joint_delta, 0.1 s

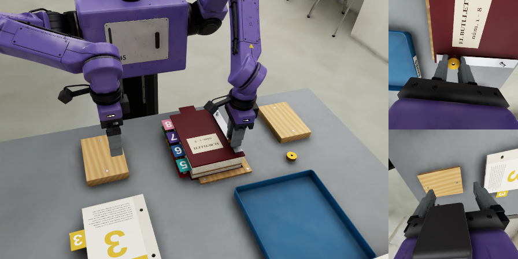R joints 128 39 64 105 -31 -100 -1, 470 -143 136, 0 0 -100, 100 -1 0, 94. L joints 151 2 12 99 7 -62 115, 511 178 83, 0 -1 -100, -99 12 0, 27. Torso joints 616. Base. Camera 1090 -183 726, -68 28 -68, 33 94 6

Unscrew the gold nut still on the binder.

R499500500500499501500500 L484554543498419484336513 B500500500
